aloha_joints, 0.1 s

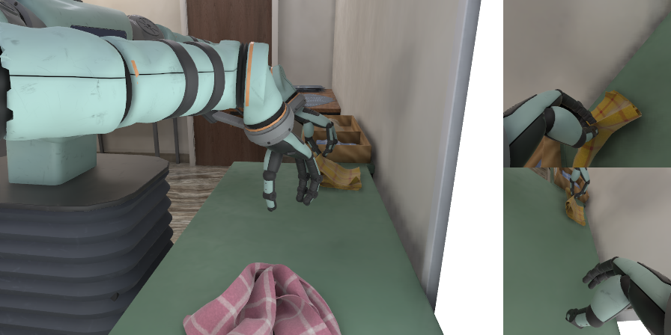R joints 64 68 -58 122 86 -67 43, 460 -146 89, -4 -4 -100, 70 71 -6, 46, tips 13 10 104, 18 69 105, 3 69 105. L joints 56 72 -59 122 53 -71 90, 516 227 64, 14 -2 -99, -98 11 -14, 0, tips 13 -35 102, 17 -46 104, 3 -47 103. Torso joints 224. Base. Camera 489 -668 297, -15 95 -29, 99 15 -1
[0.972, 1.251, -1.035, 2.121, 0.917, -1.237, 1.563, 0.00, 0.013, -0.035, 0.102, 0.017, -0.046, 0.104, 0.003, -0.047, 0.103, 1.109, 1.181, -1.012, 2.124, 1.493, -1.173, 0.756, 0.57, 0.013, 0.010, 0.104, 0.018, 0.069, 0.105, 0.003, 0.069, 0.105, 0.224, 0.000, 0.000, 0.000]

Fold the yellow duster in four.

[1.015, 1.263, -1.021, 2.112, 0.985, -1.254, 1.544, 0.00, 0.014, -0.040, 0.100, 0.017, -0.041, 0.102, 0.003, -0.046, 0.103, 1.109, 1.181, -1.012, 2.124, 1.493, -1.173, 0.756, 0.57, 0.013, 0.011, 0.104, 0.018, 0.068, 0.105, 0.003, 0.069, 0.105, 0.224, 0.000, 0.000, 0.000]
